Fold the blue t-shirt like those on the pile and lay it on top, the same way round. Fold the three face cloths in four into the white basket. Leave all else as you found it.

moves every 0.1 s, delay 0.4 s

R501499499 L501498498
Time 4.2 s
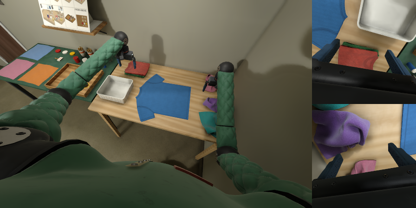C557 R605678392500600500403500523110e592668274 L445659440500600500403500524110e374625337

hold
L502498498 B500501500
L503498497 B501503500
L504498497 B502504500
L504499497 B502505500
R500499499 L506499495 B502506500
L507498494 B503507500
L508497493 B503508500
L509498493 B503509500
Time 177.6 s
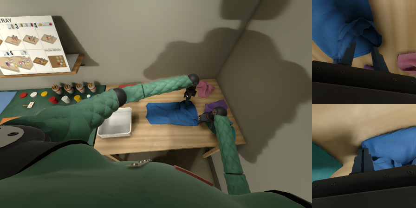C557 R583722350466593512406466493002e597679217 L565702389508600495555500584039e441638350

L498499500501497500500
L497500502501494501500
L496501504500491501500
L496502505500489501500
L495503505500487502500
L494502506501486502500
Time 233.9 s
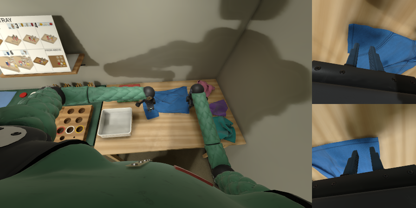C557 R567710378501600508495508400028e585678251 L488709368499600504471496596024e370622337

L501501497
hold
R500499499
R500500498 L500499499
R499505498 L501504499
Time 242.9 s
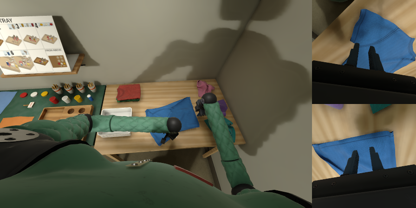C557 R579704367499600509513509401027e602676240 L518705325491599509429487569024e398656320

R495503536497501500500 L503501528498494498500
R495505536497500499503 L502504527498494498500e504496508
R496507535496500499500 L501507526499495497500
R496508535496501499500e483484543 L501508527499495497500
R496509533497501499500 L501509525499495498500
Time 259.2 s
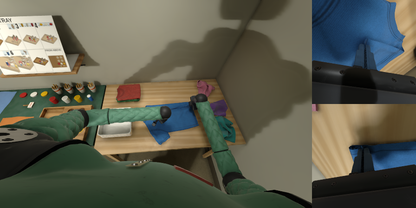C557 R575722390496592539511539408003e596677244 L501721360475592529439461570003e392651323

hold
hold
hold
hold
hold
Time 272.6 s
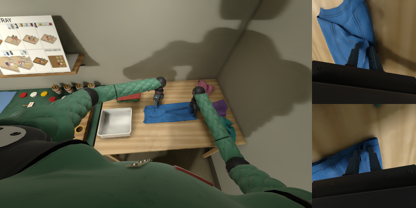C557 R577720367502594467504467406022e602670262 L501717387485591460533542584023e404633347

R503485498507515500500 L516484502505511497500
R503492497505516501500 L519491502504511497500
R503495496504516501500 L522495503502512496500
R504496494503516501500 L525498502501512496500
R504496493503517501503e485508491 L528498502501512496503
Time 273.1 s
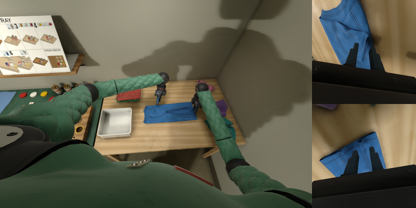C557 R577710369498598478489478403027e601672257 L506708391484593468546536582027e405628351

R503496492503516501500e484508491 L529497502501511496500
R503497491503516501503 L530497502501511496500
R503497491502516501500 L533497502501511495500
R502497492502516501500 L534498503501512495500
R502498494503516501500 L534498503501512496500
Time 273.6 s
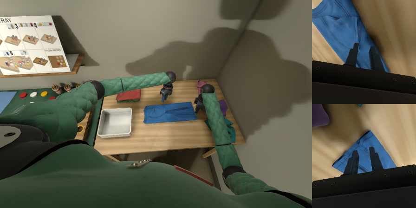C557 R579708367490599487459484410030e594676248 L519706392485596475565529570030e416627355

R502499495503516501500 L533498503502511496500
R500499496503516501500 L532498503502511496503
R499498498503516501500 L531498502501511496500
R499500498502516501500 L531498501500511496500
R499501498502516501500e478503500 L529499501500511497500
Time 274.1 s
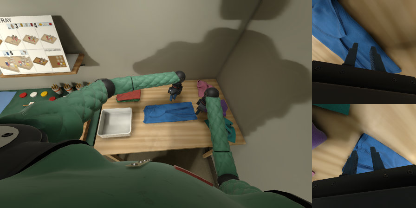C557 R581707363485599496434487426031e586680241 L537706395487597480581522554030e431627358

R500502498502516500500 L528502500499511497500
R498503498501516500503 L529504499499511497500
R498504499502516500500 L529505497499511498500e538496499
R498504499502516501500 L529506497499511498500
R498505499502515501500 L527506497499510497500
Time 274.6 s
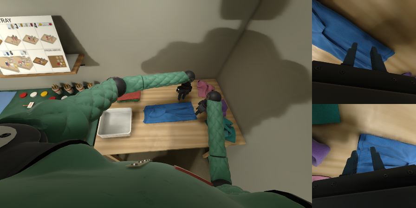C557 R580708363483598506414488450031e575682236 L555706396490598482592516535033e447626359

R497504499501513500500 L522505497499508498500
R497503499501511500500 L518504497499507498500
R498501499501507500500 L512502498500505498500
R498500499501504500500 L505501499
L501499499500501500500
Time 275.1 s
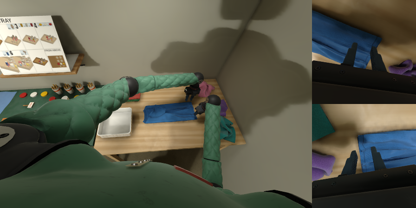C557 R580711362485598513403488477034e564684233 L571710395490598481598513515033e464625357

hold
hold
hold
hold
L498498499
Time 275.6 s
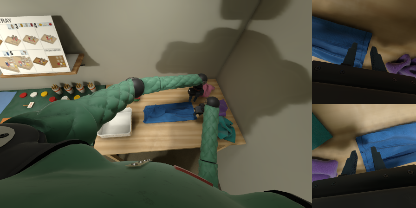C557 R579712362486598516402488487034e561684232 L576712394490598481599512509033e468625356

R498498500 L497498499
hold
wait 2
R499503499 L500502499
R499508499 L500507499
R500512499 L500512499
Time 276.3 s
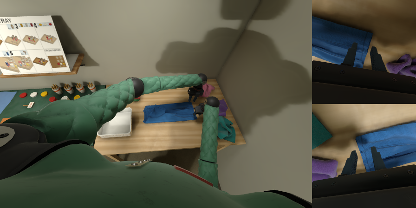C557 R579712363486598516402488487034e561684232 L575712394490598481599512509033e468625356

R500515500 L499515499
R500516500 L500516498
R500515500 L500516498
R499512500 L500512498
R499508500500500500495 L499508499500500500496
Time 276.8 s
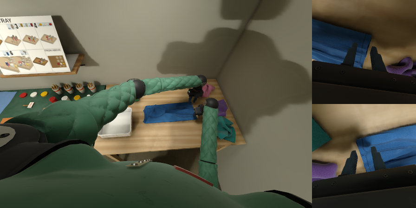C557 R579717363486598516402488487034e561684231 L575717394490598481599512509033e470626354

R499504500 L499503500
R498502499500500499491 L498500500500500500495
R497502499 L497500500
R497502499500500500492 L497500499501500500493
R496502499 L496500499
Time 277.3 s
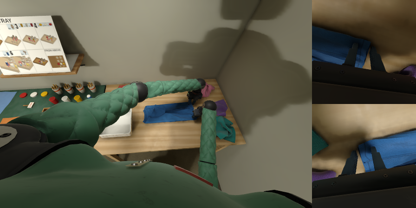C557 R580723363486598516402488487029e561684231 L576723394490598481599512509029e473628352

R497501499500500500497e497499506 L497500499500500500496
R497501499e497499506 L497500499
R497502499500500500495e499500506 L497500499500500499495
R497502499e500500505 L497500499
R497502499500500500497 L497500499500499500497
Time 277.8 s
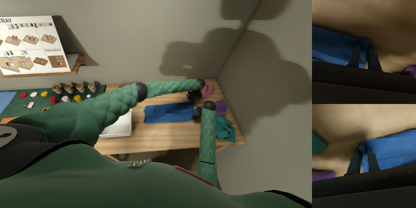C557 R579723363486598516402488487015e560684231 L575723394490598481599512509015e473629353

R497502499 L497500499
L497501499500500500504
R498502499 L497501499500500500495
hold
hold
